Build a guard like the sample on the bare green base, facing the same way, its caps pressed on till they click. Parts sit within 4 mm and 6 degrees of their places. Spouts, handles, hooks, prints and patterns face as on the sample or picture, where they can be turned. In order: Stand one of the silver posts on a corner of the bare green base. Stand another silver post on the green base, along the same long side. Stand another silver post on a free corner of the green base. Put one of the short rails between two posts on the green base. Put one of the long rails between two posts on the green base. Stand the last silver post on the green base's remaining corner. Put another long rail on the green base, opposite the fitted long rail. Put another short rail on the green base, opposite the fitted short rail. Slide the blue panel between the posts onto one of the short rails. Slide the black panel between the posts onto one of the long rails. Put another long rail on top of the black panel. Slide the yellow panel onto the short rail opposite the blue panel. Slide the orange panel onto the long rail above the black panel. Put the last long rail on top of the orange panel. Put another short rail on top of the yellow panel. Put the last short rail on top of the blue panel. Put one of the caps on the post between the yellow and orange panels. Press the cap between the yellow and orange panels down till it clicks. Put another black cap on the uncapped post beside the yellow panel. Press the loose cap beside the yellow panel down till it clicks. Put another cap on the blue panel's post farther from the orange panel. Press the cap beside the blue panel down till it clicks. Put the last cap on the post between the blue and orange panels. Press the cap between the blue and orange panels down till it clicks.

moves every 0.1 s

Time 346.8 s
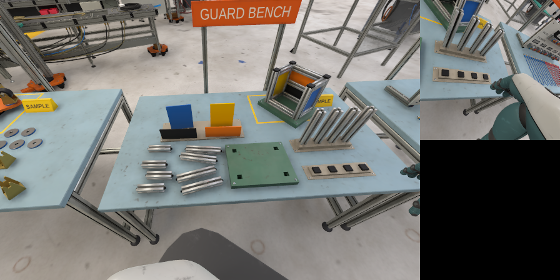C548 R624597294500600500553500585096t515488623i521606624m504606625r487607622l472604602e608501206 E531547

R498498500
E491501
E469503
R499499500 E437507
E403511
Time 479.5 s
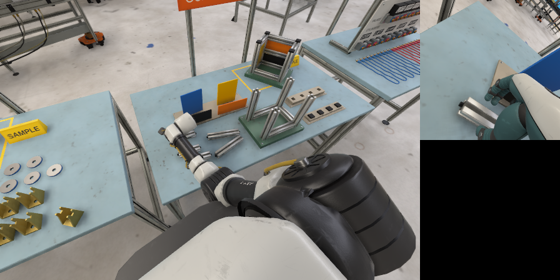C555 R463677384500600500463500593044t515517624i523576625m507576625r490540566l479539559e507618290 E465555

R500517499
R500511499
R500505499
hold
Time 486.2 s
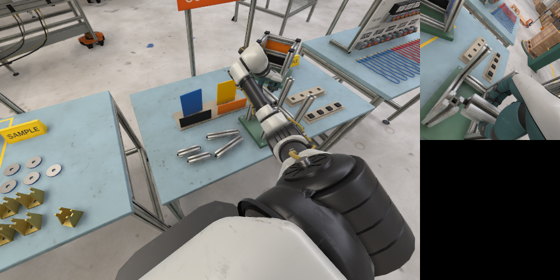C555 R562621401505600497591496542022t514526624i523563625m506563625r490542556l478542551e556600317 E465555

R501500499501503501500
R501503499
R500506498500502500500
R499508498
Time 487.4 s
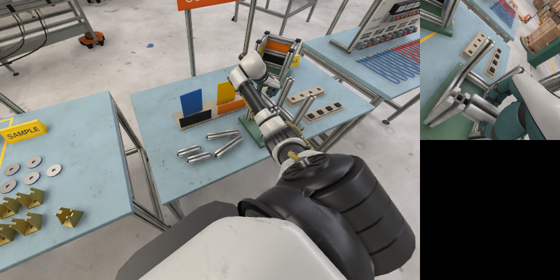C555 R563628401504600498592497538022t514526624i523563625m506563625r490542556l478542551e555602316 E465555

R500508498
R500518498
R499524499
R499528499
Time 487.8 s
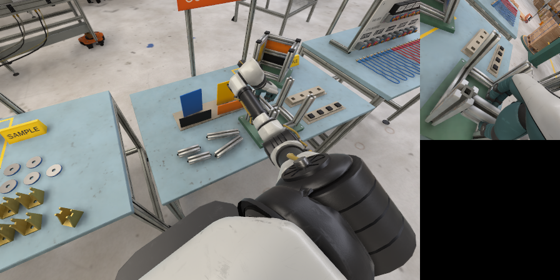C555 R563637401504600498592497539022t514526624i523562625m506563625r490543556l478542551e554604314 E465555

R500528499
R500528498
R500528498
R499528498
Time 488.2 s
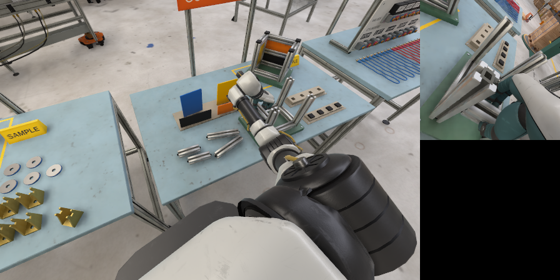C555 R563649401504600498592497539022t514525624i523562625m506563625r490543556l478542551e551606312 E465555

R500527499
R499528499
R499528499
R499528499
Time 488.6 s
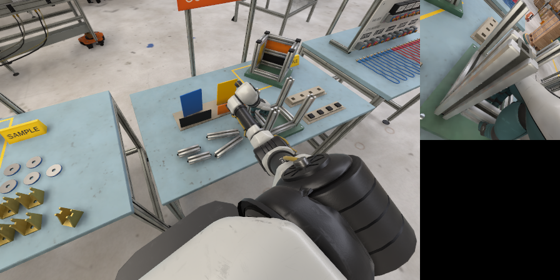C555 R563662401504600498592497539022t514525624i523562625m506563625r490543556l478542551e547608311 E465555

R500527498
R500524498
R500519498
R499514499
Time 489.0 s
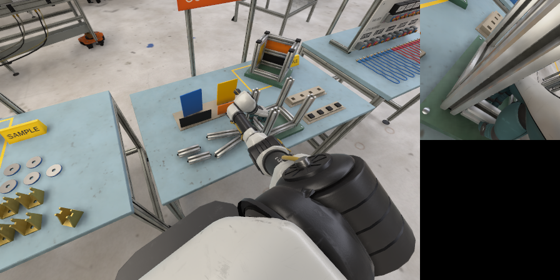C555 R563672401504600498592497539022t514525624i523562625m506563625r490543556l478542551e543608312 E465555

R500510499
R499507498
R500505498
hold
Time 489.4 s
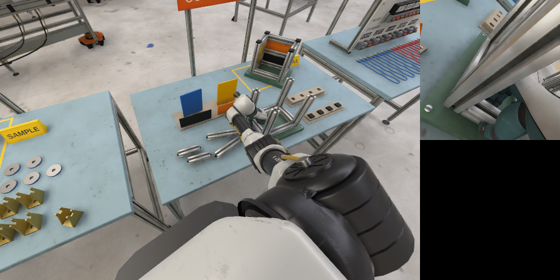C555 R563675401504600498592497539022t514525624i523562625m506563625r490543556l478542551e541608313 E465555

hold
hold
Rt501509498i500495498m500496498
R499498498t500501500i500500501m500500501
Rt500498500i500502500m500502500
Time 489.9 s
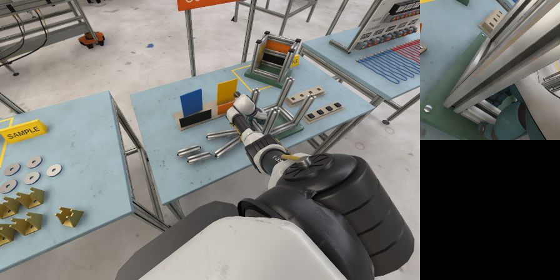C555 R563675401504600498592497538024t514524624i524563626m506564626r490543556l478542551e541608313 E465555

Rt500496500i499504500m500504500
R500498499t501490499i500513499m500512499r500499502l500499501
Rt501491500i500514500m500512500r500497503l501497503
Rt501497500i501509500m500508500r500498506l500499504
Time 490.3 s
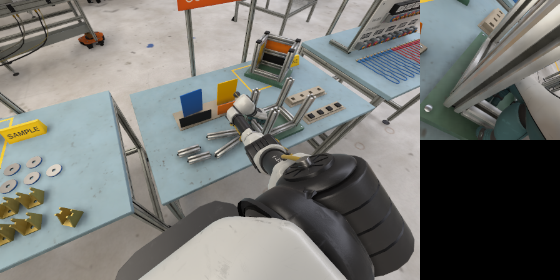C555 R563676401504600498592497539045t515515624i523576625m506576625r490540559l478540553e541608313 E465555

Ri500502500r500499504l500499503
Rr500500503l500501504
R500494498i500499500m501500500r500500502l501499504
R500489498r500500502l501499504
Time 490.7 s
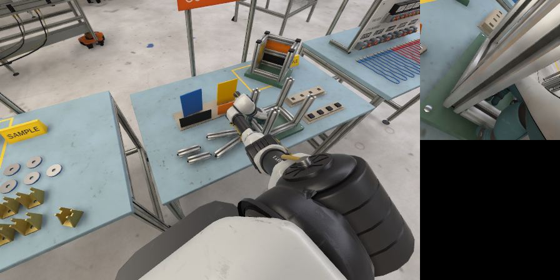C555 R563675401504600498592497538044t515517624i523576625m506576625r490540563l479540558e541608313 E465555

R500481498r500500502
R499472499r500500502
R500461499r500500502
R500451499
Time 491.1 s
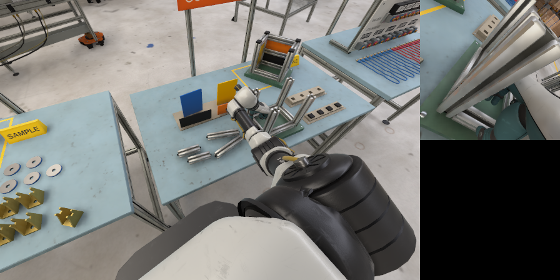C555 R563662401504600498592497538044t515517624i524576625m507576625r490540565l479539560e546608311 E465555

R500445499
R499442499
R499440499
R499439499
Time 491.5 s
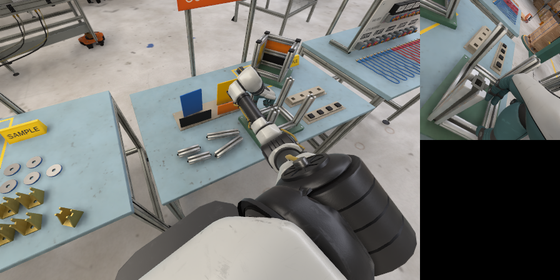C555 R563643401504600498592497539044t515517624i524576625m507576625r490540566l479539560e553605313 E465555

R500443499
R500450499
R500462499
R499475499
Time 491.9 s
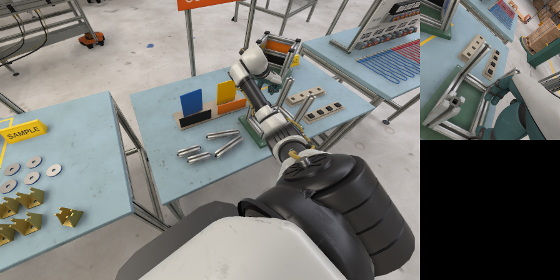C555 R563622401504600498592497539044t515517624i524576625m507576625r490540566l479539560e556600317 E465555

R500485498
hold
hold
R499499499
hold
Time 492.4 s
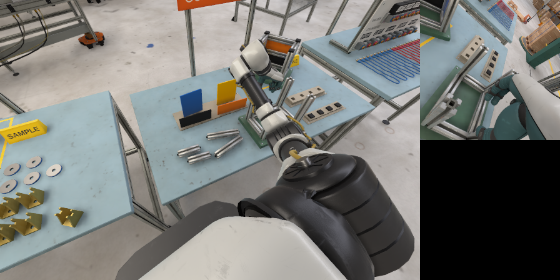C555 R563619401504600498592497538044t515517624i524576625m507576625r490540566l479539560e556599318 E465555

B500500501
B499497509
B497490525
B494483542
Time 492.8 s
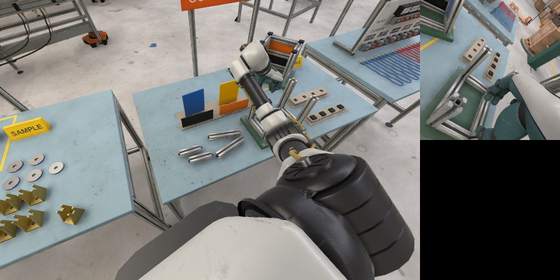C555 R563619401504600498592497539044t515517624i524576625m507576625r490540566l479539560e556599319 E465555

B492477556
B491473566
B491472570
B492473568
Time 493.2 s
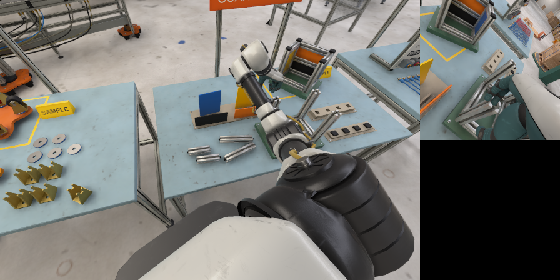C555 R563620402504600498592497538044t515517624i524576625m507576625r490540566l479539560e555599318 E465555

B493476560
B494481549
B496488532
B498495514
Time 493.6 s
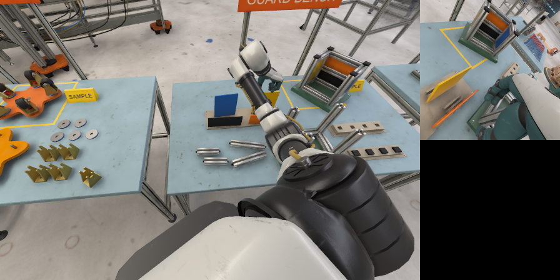C555 R562620401504600498592497538044t515517624i524576625m507576625r490540566l479539560e554599317 E465555

hold
hold
hold
hold
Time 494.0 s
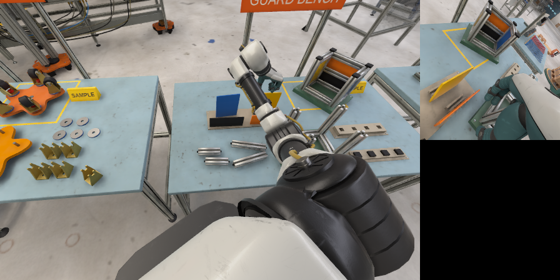C555 R563619401505600498592497539044t515517624i524576625m507576625r490540566l479539560e556599318 E465555

hold
hold
hold
hold
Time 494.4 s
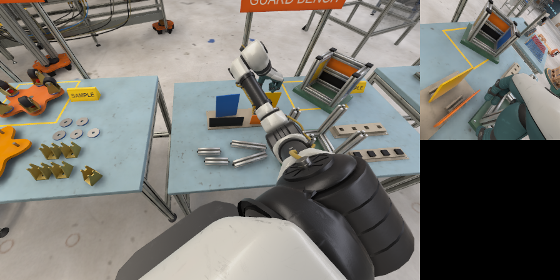C555 R563620401504600498592497538044t515517624i524576625m507576625r490540566l479539560e555599318 E465555

hold
hold
R498499500500498500500t500510500i500490500m500490500
R496500501500496500500t500505500i500498500m500498500
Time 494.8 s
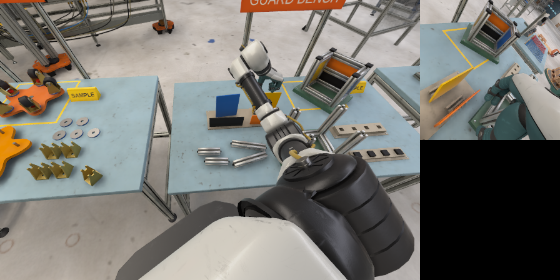C555 R563620401504600498592497539040t515519624i524574626m507574625r490540566l479539560e556599318 E465555

R491502503500493500500i500496500m500497500
R487503505500489500500t500504500i500496500m500495500
R483505507500485501500t500504500m500495500
R481506509500483501500t500504500i500496500m500495500
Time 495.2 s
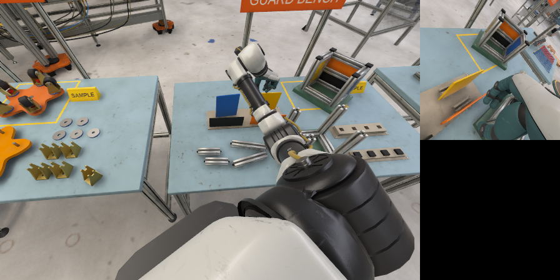C555 R558622404504600498585497552027t515525624i524568626m507568625r490540566l479539560e554601317 E465555

R479507510500481501500t500505499i500497499m500498499
R478507510501481501500t501511497i499494498m499495498r500500498l500500498
R478507510501481501500t500502500i500498500m500499500r499500500l500500499
R479507510500481501500t500504499i500498500m500498500r500500499l500500499
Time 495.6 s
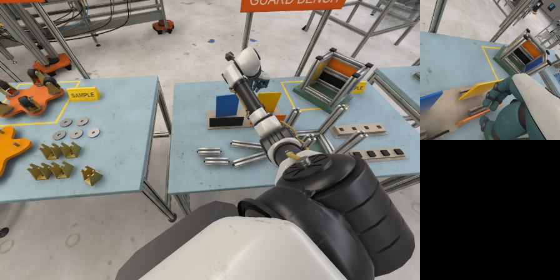C555 R549625408503600499569498573015t516533623i523562624m506564624r490540565l479539558e551603316 E465555

R479506510500481501500t499494501i501503501m500502501r500500501l500500501
R479507510500481501500
R479507510501481501500
R479507510501480501500t500498501
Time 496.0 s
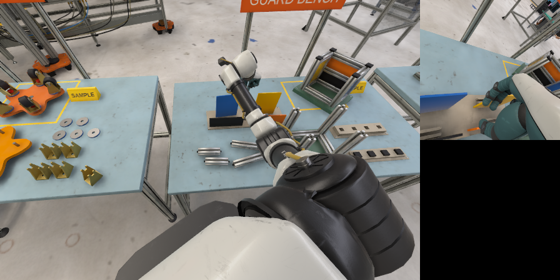C555 R541629413502600500547499588022t515528624i524565625m506565625r490540566l479539559e549603316 E465555

R479507510500480501500
R479507510500481501500
R478507510500481501500
R478506510501481501500
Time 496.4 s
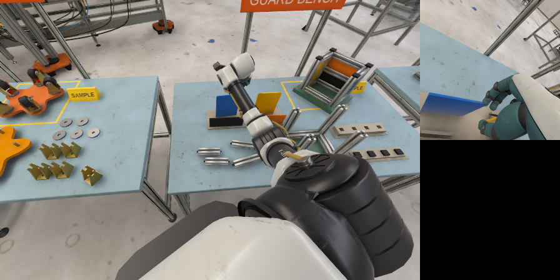C555 R532633418501600500521500598023t515527624i524565625m506566625r490540566l479539559e545603317 E465555

R479506510501481501500
R480506509500482501500
R482506508500484501500
R485504506500487501500
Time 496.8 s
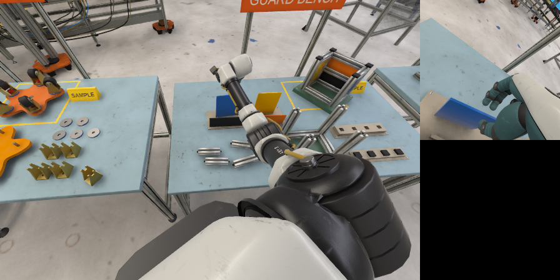C555 R524636422500600500496500600023t515527624i524565625m506566625r490540566l479539559e541601320 E465555

R490502504500491500500
R494500502501494500500
R497499500501497500500
hold
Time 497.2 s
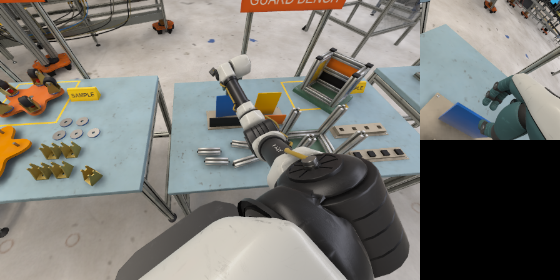C555 R521637424500600500486500599023t515527624i524565625m506566625r490540566l479539559e539600321 E465555

hold
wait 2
R500502498
R500508498500499500500
R500517498
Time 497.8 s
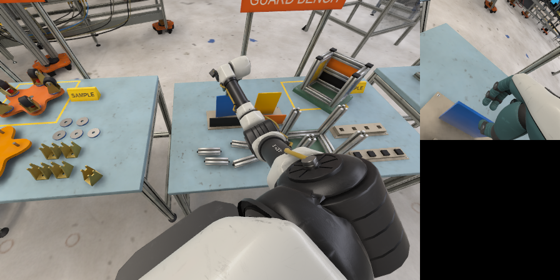C555 R522639424500600500485500599023t515527624i524565625m506566625r490540566l479539559e539600321 E465555

R500523499
R500526499
R500524499
R500517498
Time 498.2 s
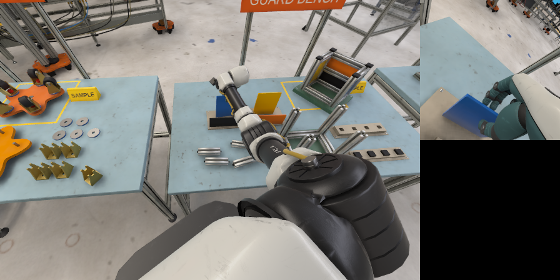C555 R522650424500600500485500599023t515527624i524565625m506566625r490540566l479539559e537601321 E465555

R500511498
R500505498
hold
Rr500500502
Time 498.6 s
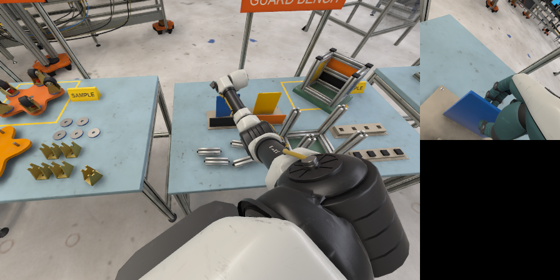C555 R522652425500600501485499599023t515527624i524565625m506566625r490540564l479539559e536601321 E465555

hold
hold
Rt500506500i500495500m500496500
hold
Rt500505500i500495500m500496500
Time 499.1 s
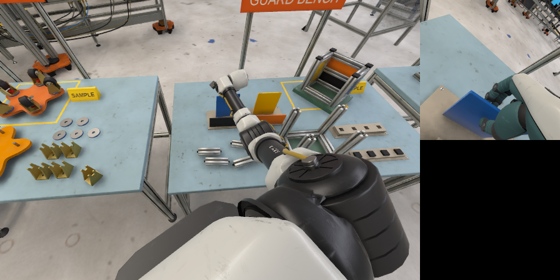C555 R522652425500600501485499599014t515532625i524561625m506562625r490540565l479539559e536601321 E465555

Rt500505500i500495500m500496500
Rt500505500i500495500m500496500
Rt500505500i500495500m500496500
Rt500500499i499495500m500496500
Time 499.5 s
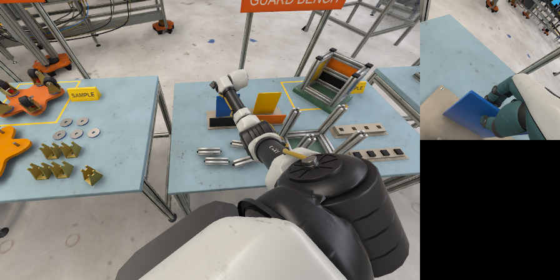C555 R522652425501600501485499599006t515536625i524555626m506557625r490540565l479539559e536601321 E465555

Rt500499499i499494500m500496500
Ri500497499m500496500
Ri500499499m500495500
Rt500504500i499496499m500499500r500500501
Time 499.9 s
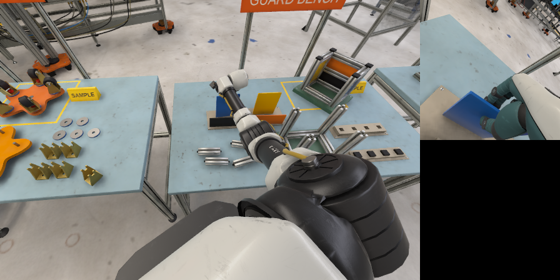C555 R522652425500600501485499599004t515534624i524553626m506553626r490540565l479539559e536601321 E465555

Rt501511497i498493498m500498498r500501499l500500499
Rt502517494i498490496m499495496r500500497l501500497
Rt502519493i497490496m499493496r500500497
Ri497490496r500500497l501501497
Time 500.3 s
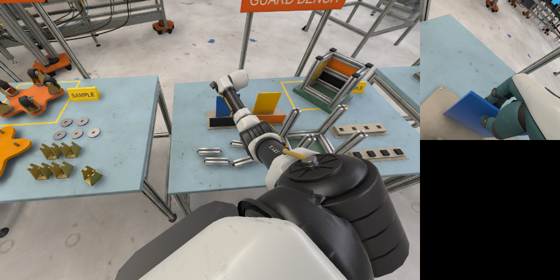C555 R522653425500600500485500599001t515536624i524552626m506553624r490540562l479539557e536601321 E465555

Ri497489496r500500497l501501498
Rl500501498
Rr500501497l500500498
hold
Rl500501498
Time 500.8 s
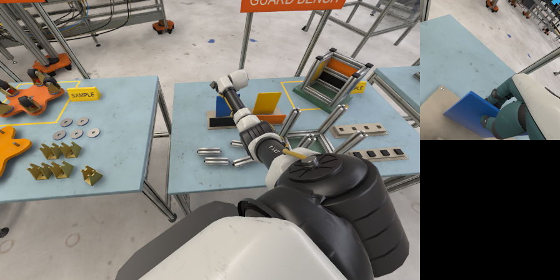C555 R522652425500600501485499599001t515536624i524552626m505552624r490541558l479541553e536601321 E465555

Rr499501498l500501498
hold
R500497497
R500492497r500502499l500501499
R500483498
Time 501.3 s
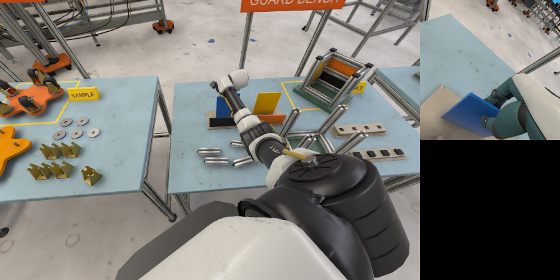C555 R522651424500600500485500599001t514536624i524551626m505553625r490543556l478542551e537601320 E465555

R499471499
R499463498
R500457498
R500451499
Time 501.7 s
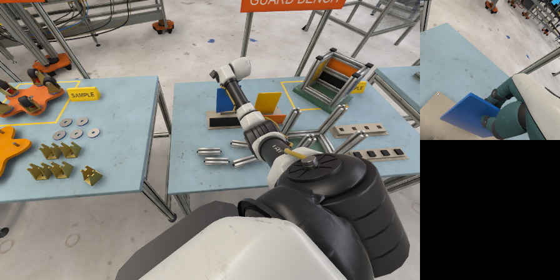C555 R522637424500600500485500599001t514536624i524551626m505553625r490543556l478542551e539600321 E465555

R500445499
R500444499
R500450498
R500461498
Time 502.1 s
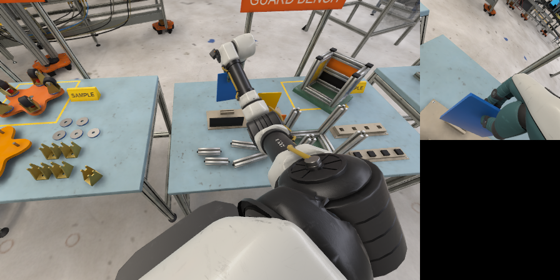C555 R522617424500600500485500599001t514536624i524551626m505553625r490543556l478542551e541595325 E465555

R499473498
R499485498
hold
R500497499
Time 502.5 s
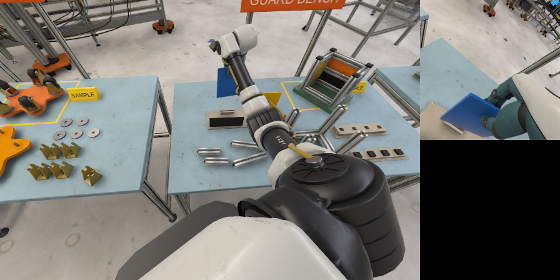C555 R522612424500600500485500599001t514536624i524551626m505553625r490543556l478542551e540593327 E465555

hold
R500497498
hold
Rt503519493l501499502
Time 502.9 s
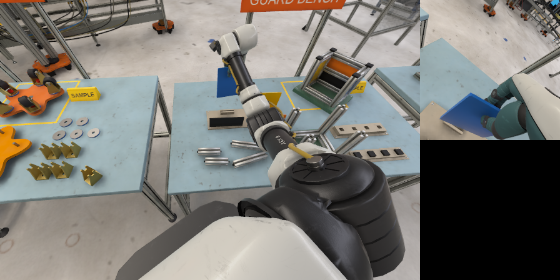C555 R522612424500600500485500599001t514536624i524551626m505553625r490543556l478542551e540593327 E465555

hold
hold
Rl501499501
hold
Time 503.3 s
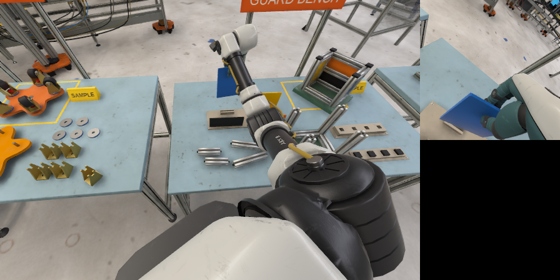C555 R522612424500600500485500599001t514536624i524551626m505553625r490544556l479541553e540593327 E465555

Rl501498501
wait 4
B500500496
B500500484
B500500466
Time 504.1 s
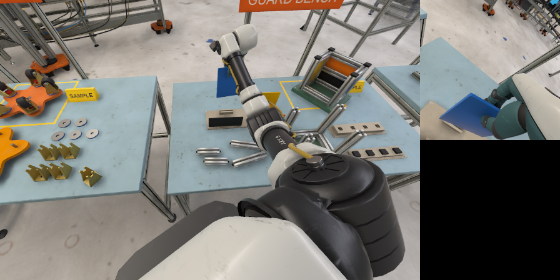C555 R522612424500600500485500599001t514536624i524551626m505553625r490544556l479539553e541593326 E465555

B500500450
B500500438
B500499431
B500499431
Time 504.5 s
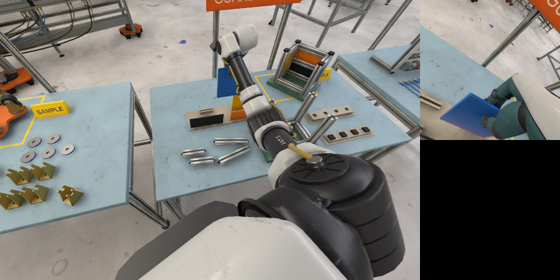C555 R522612424500600500485500599001t514536624i524551626m505553625r490544556l479539553e541593326 E465555

B500500435
B500500446
B500500460
B500500477
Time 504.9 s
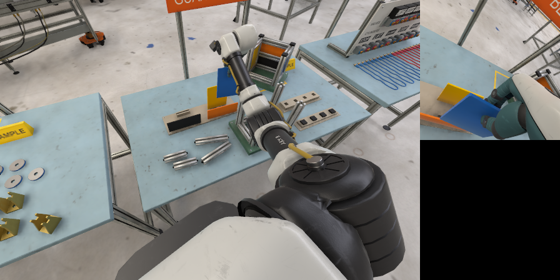C555 R521612424500600500485500599001t514536624i524551626m505553625r490544556l479539553e540593327 E465555

hold
hold
hold
hold
